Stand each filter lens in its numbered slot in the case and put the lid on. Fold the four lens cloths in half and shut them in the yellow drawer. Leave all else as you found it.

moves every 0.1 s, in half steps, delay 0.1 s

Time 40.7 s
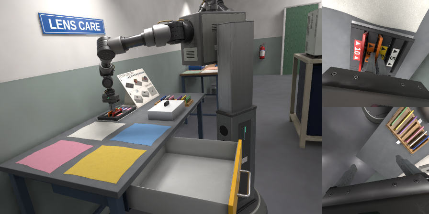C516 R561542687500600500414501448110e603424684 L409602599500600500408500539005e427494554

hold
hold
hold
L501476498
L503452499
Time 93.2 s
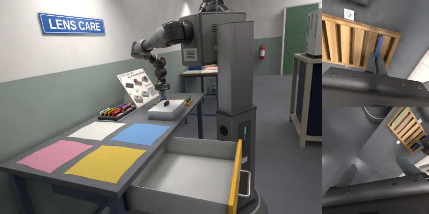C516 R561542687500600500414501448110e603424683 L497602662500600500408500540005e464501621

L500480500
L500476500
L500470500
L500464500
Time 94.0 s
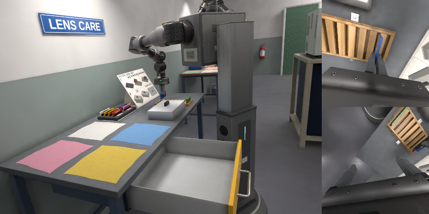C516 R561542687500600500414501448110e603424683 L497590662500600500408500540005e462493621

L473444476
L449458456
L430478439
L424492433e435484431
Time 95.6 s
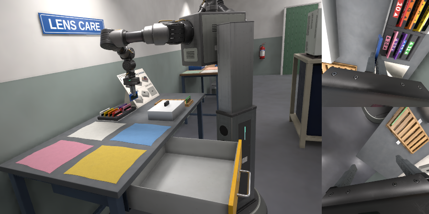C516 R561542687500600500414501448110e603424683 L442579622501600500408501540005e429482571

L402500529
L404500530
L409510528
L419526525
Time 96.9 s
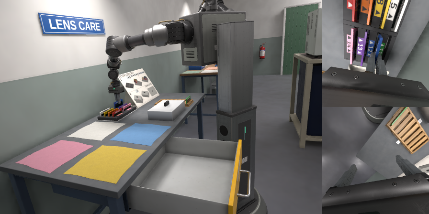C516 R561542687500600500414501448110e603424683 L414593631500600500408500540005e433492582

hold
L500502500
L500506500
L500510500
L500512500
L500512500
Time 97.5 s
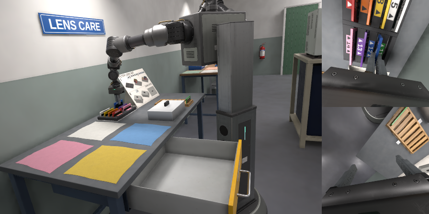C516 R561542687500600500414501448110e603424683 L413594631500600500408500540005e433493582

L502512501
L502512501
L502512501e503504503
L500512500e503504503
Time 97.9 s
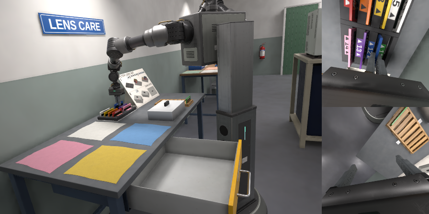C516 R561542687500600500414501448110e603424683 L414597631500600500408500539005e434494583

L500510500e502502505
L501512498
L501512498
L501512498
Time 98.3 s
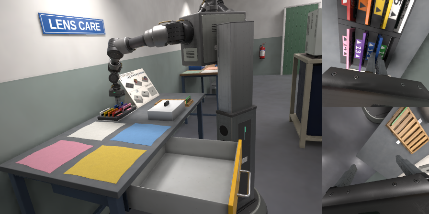C516 R561542687500600500414501448110e603424683 L414599631500600500408500540005e434495584

L500510500
L499510502
L500510500
L500508500
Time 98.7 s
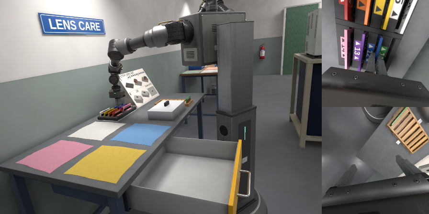C516 R561542687500600500414501448110e603424683 L413601631500600500408500539005e434497584

L500500500
hold
L500500500
hold
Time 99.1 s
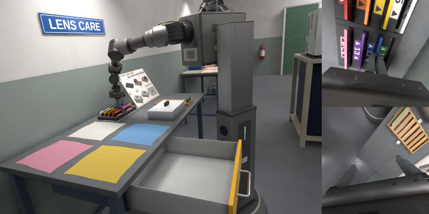C516 R561542687500600500414501448110e603424683 L413601631500600500408500540005e435497584

hold
hold
L500500500500500500517
hold
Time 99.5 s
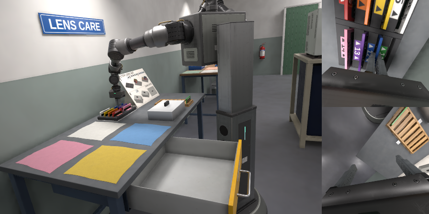C516 R561542687500600500414501448110e603424683 L414601631500600500408500539005e435497584

hold
hold
hold
hold
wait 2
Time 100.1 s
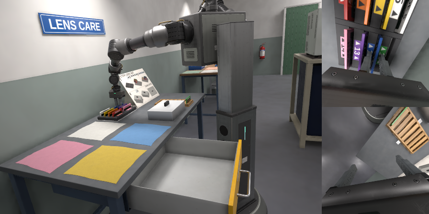C516 R561542687500600500414501448110e603424683 L414602631500600500408500539022e435497584

L500486500
L500470500
L500448500
L505436498
L527430492
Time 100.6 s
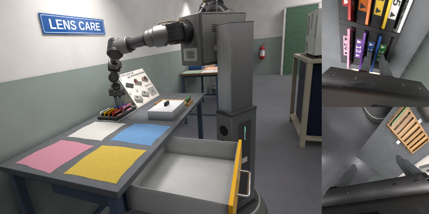C516 R561542687501600500414501448110e603424683 L413596631500600500408500539022e433494583

L552434484
L578456478
L596482472e489484463
Re500500500 L605498469e492492473
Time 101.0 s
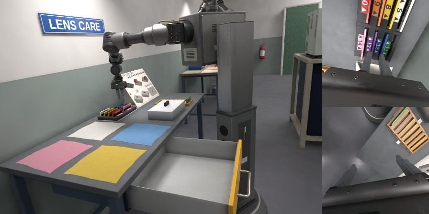C516 R561542687500600500414501448110e603424683 L422584628500600500408500539022e430486575

L605500469
L607502474
L609502481
L609500497
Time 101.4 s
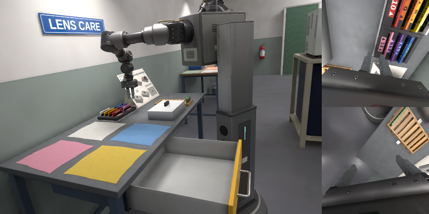C516 R561542687501600500414501448110e603424683 L443584623499600500408499539022e429485571

L608500511e517506554
L608500522e524502570
L609500524
L609500524
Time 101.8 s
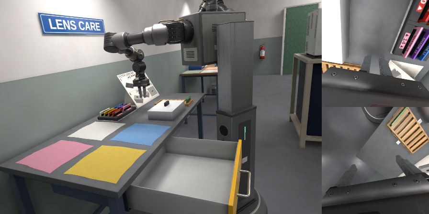C516 R561542687501600500414501448110e603424683 L464584624500600500408500539022e432486581

L607500524
L607500524
L605500523
L609500524e567506592
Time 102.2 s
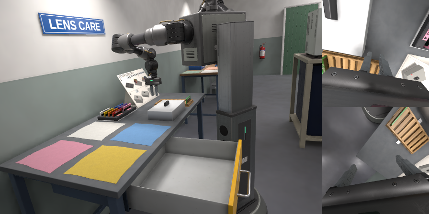C516 R561542687501600500414501448110e603424683 L485584628500600500408500539022e440489597

L609500524e572502589
L606498525e581486589
L609498524e590488586
L607500524e590494577
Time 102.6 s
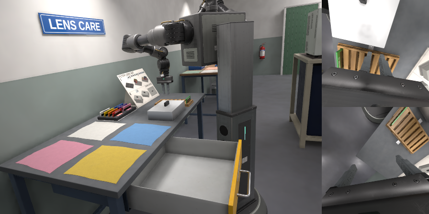C516 R561542687501600500414501448110e603424683 L506584633500600500408500539022e455489615

L606502521e593508568
L604496525e593508559
L605502523e595510553
L599518521
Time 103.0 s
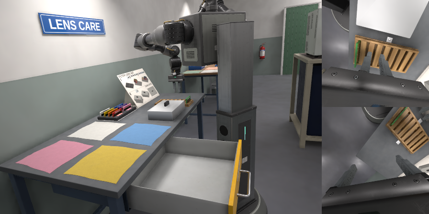C516 R561542687500600500414501448110e603424683 L527584638500600500408500539022e473489629

L585538519
L553556513
L524564505
L502558501
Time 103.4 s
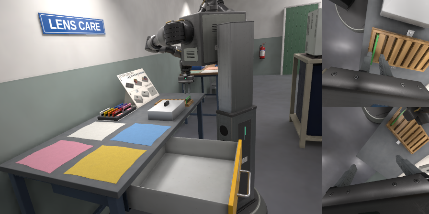C516 R562542687500600500414500448110e603424683 L544590641500600500408500539022e489496636

L496546499
L498532499
L501522498
L502512501e498518495
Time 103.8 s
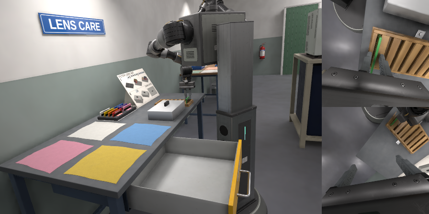C516 R561542687501600500414501448110e603424683 L544600641500600500408500539022e490504635

hold
hold
hold
hold
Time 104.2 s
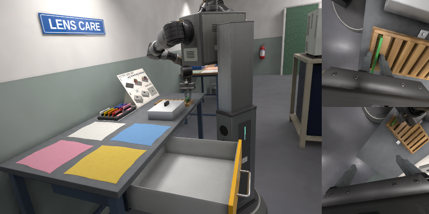C516 R561542687500600500414500448110e603424683 L544602642500600500408500539022e490506634

L501500498500500500478
hold
hold
hold
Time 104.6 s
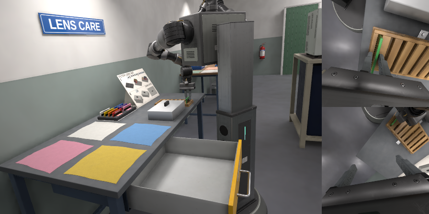C516 R562542687500600500414500448110e603424683 L544602641500600500408500539011e490506634

hold
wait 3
L500494500
L500488500
L500480500
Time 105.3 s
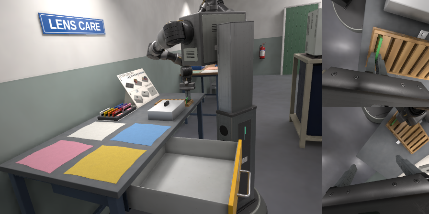C516 R561542687500600500414501448110e603424683 L544602641500600500408500540005e490506634

L500476500
L500470500
L500464500
L500458500
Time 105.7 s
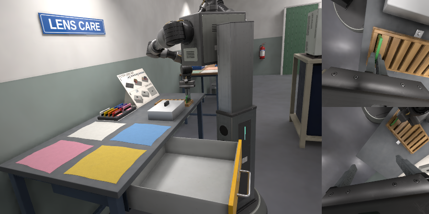C516 R561542687500600500414501448110e603424683 L544597641500600500408500539005e489503635

L500452500e503446510
L500442500e506428511
L492436499e498424506
Re500500500 L464444492
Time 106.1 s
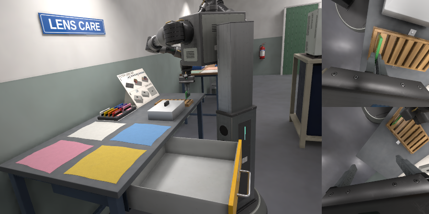C516 R561542687501600500414501448110e603424683 L544588641500600500408500540005e490493636

L431460483
L408480478
L399490479
L398500476e410488446
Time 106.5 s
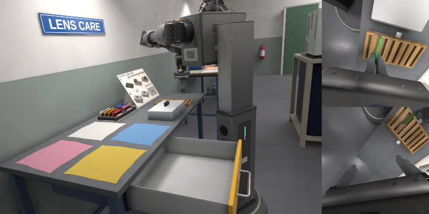C516 R562542687500600500414500448110e603424683 L533579639500600500408500539005e478485632

L398500476e410486440
L399500477
L398500476
L398502476
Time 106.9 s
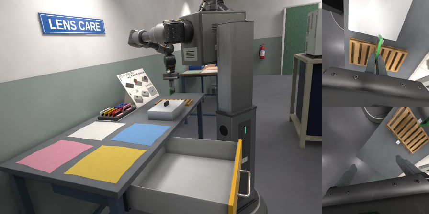C516 R562542687500600500414500448110e603424684 L513579635500600500408500540005e460483620

L397500478
L397500478
L398498476
L399498477
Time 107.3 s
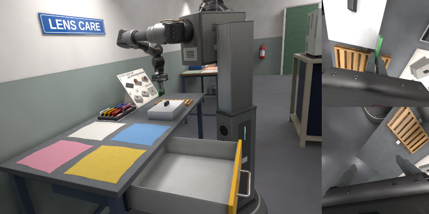C516 R561542687500600500414500448110e603424684 L492579630501600500408500540005e445482604

L401500477
L399500477
L398500476
L399500477
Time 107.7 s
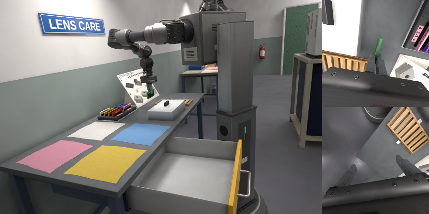C516 R561542687500600500414500448110e603424684 L472579626500600500408500540005e435481587

L399500479
L399498488
L397498499
L399498515e497494486
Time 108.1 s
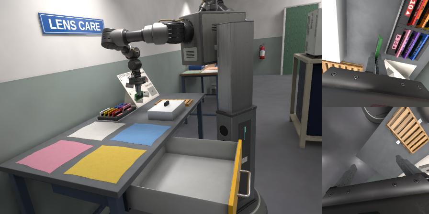C516 R561542687500600500414501448110e603424684 L452579622501600500408501540005e430481573

L402500525e502494505
L401500531e504494517
L402498534
L401500531
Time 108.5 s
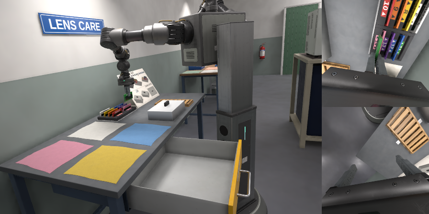C516 R561542687500600500414501448110e603424683 L432579626501600500408501539005e430480573

L401502531
L404512530
L416528527
L446546517
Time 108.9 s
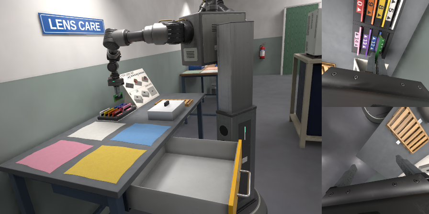C516 R561542687500600500414501448110e603424683 L413580632501600500408501539005e432482581

L477560508
L497558501
L501544498
L502522501501500503500
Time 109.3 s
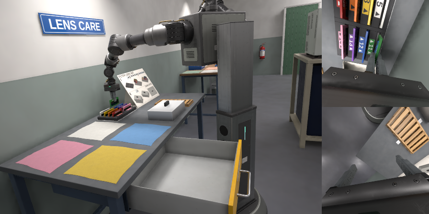C516 R561542687500600500414501448110e603424683 L405590634500600500408501539005e436491589

L502508501
hold
hold
hold
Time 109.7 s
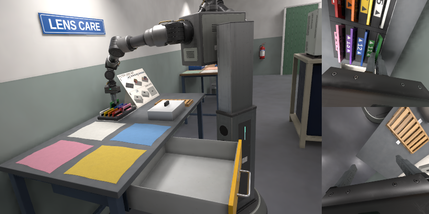C516 R561542687500600500414501448110e603424683 L406593634499600500408499540005e436493589

hold
L500504500
L500508500
L502512501
L500512500501500498500
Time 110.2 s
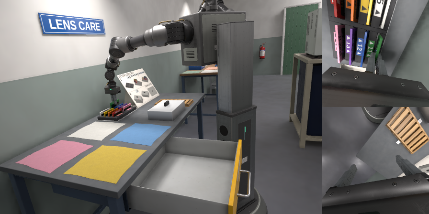C516 R561542687500600500414501448110e603424683 L406594634499600500408499539005e436494589

L500512500
L501512498
L503512499
L501512498
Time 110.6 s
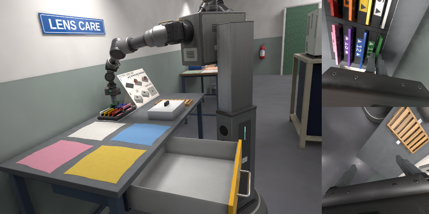C516 R561542687500600500414501448110e603424683 L406597634500600500408500539005e437496590

L500510500
L500512500
L502512501
L501512498
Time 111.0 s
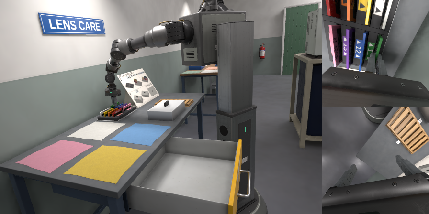C516 R561542687500600500414501448110e603424683 L406599634500600500408500539005e438498590

L500512500
L500512500
L500510500
L500500500
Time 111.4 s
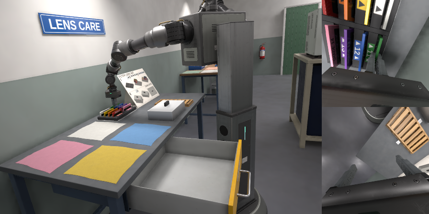C516 R561542687500600500414501448110e603424683 L406601634500600500408500539005e438500591

hold
hold
hold
hold
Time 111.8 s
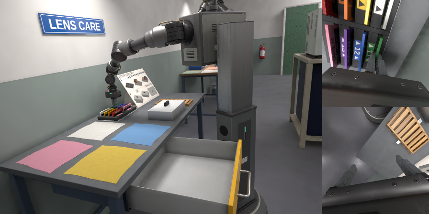C516 R561542687500600500414501448110e603424683 L406601634500600500408500539005e438500591

hold
L501500498500500500517
hold
hold
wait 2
